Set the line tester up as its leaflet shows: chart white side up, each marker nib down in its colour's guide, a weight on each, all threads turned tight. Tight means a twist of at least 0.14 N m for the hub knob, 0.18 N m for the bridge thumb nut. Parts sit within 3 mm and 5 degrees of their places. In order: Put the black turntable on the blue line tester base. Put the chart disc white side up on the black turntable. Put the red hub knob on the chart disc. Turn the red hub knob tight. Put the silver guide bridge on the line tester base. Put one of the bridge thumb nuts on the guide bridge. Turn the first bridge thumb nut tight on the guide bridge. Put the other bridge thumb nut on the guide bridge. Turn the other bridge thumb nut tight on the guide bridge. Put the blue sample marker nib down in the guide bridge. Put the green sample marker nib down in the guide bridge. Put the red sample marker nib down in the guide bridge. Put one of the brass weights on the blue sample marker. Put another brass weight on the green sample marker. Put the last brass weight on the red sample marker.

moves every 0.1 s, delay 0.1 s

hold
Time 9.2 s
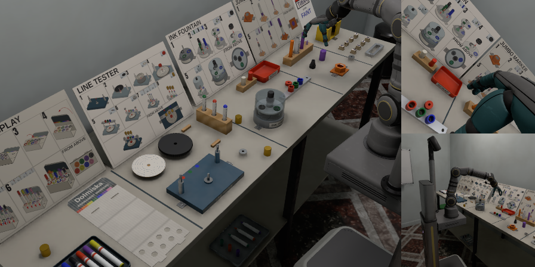C539 R610709656500600500431500572081t513490603i520589604m505590605e654653566

hold
Ri501500500
Rm501500500
Ri502500500m502500500
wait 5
B500504501
B502515505
B504529510
B505542515
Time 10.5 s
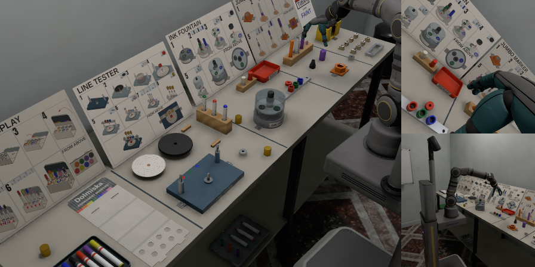C539 R608710655500600500431500572081t513490603i520589604m505590605e652653564

B505553518
B506560520
B507563522
R499500500 B507561522
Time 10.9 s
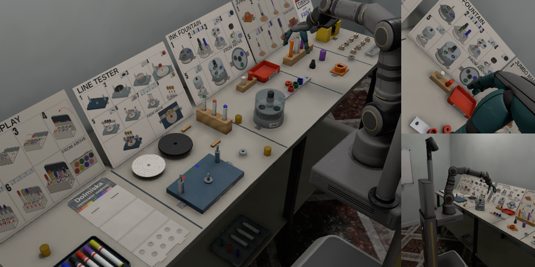C539 R586709639500600500427500568081t513490603i520589604m505590605e635653551

B506556519
B505548516
B504536512
B502522508
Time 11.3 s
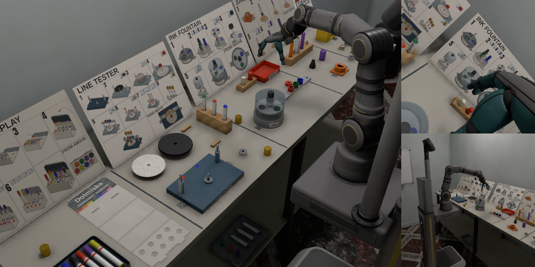C539 R562709619500600500423500564081t513490603i520589604m505590605e616652534

hold
hold
hold
hold
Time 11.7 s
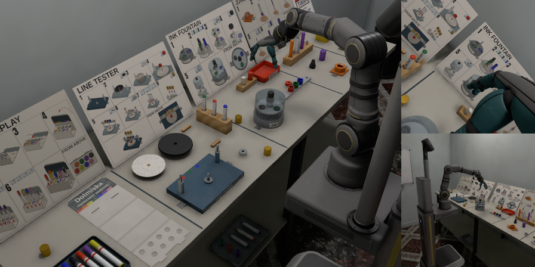C539 R557709614500600500422500563081t513490603i520589604m505590605e611653530

hold
hold
hold
R488496491498489498500t500504501i500493501m500496500
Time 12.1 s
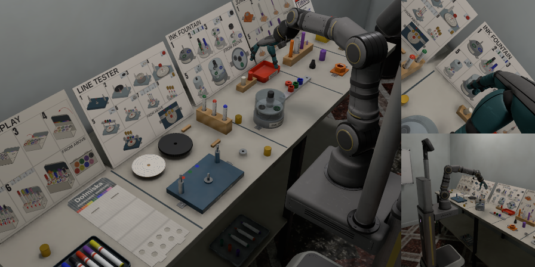C539 R557709614500600500422500563081t513490603i520589604m505590605e611652530

R474494481497477495500t500509501i500487501m500490500
R458496469496465492500t500511501i500486501m500488500
R450501463496459491500t500513500i500489500m500488500
R446507459497455490500t500511500i500489500m500488500
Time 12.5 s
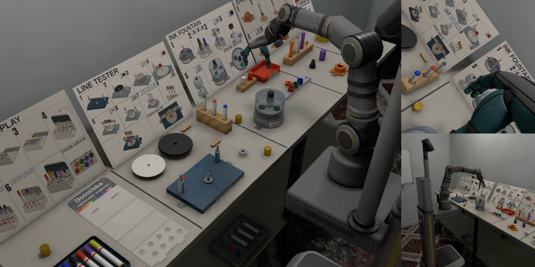C539 R547708607507600498408507538066t513499605i520576606m505579605e609653533

R445511458498454489500t500512500i500489500m500488500
R446514457499454489500t500512500i500496500m500488500
R447516457501455489500t500505500i500495500m500495500
R448519457503455490500t500503500m500496500
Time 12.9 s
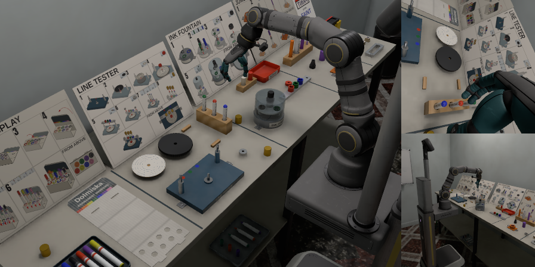C539 R529712592521598504404521483040t513513605i520566606m505565605e600657541

R448521457504454490500t500499500i500499500m500499500
R449524458505454491500t500506499i500497499m500496499
R450526458507454492500t500501500i500499500m500499500
R452529459508455493500t500504500i500497500m500498500
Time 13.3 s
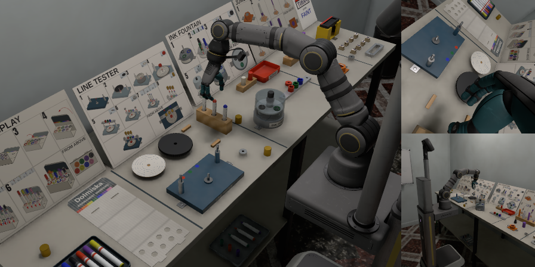C539 R510720577525594523431534436035t513515604i520563605m505562605e585666546

R455532459509455494500t500500501i500501500m500501500
R457537462510455496500
R461542464511454498500t500499500i500501500
R466548469511454499500
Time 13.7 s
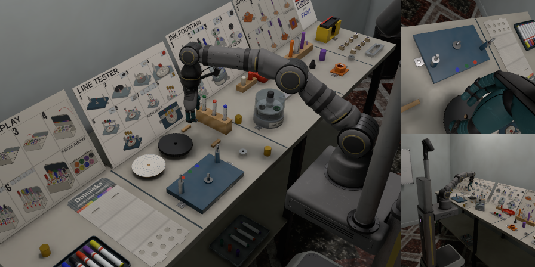C539 R494732563512589545477546414034t513516605i520563605m505563605e567681543

R472552474511456500500
R481549482510462501500
R489541489508469502500
R496528495505479502500
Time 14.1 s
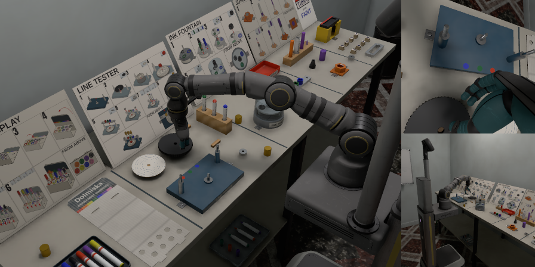C539 R484749555486582556521557421035t513516605i520563605m505563605e559691537

R500516499502488502500
R501507500
hold
R501500501500500500500
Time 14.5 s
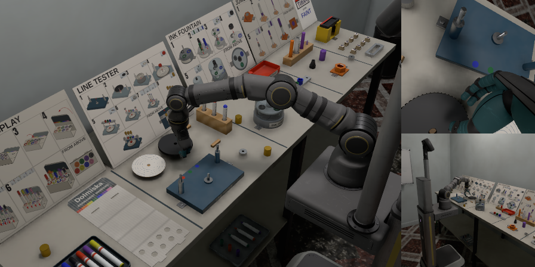C539 R483755554476580555531560427035t513516605i520563605m505563605e559690536

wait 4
R501499501
hold
hold
R501507502
R501515502
R501520503
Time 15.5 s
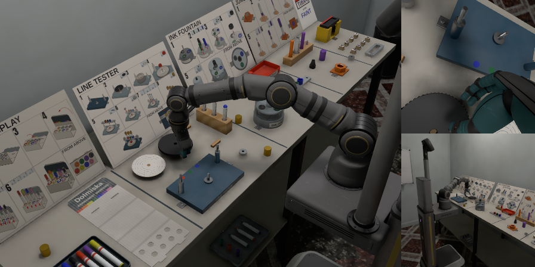C539 R483756554476580555531560427035t513516605i520563605m505563605e559690536

R500519503
R500513503501500501500
R499508504502500501500
R498504506504500502500
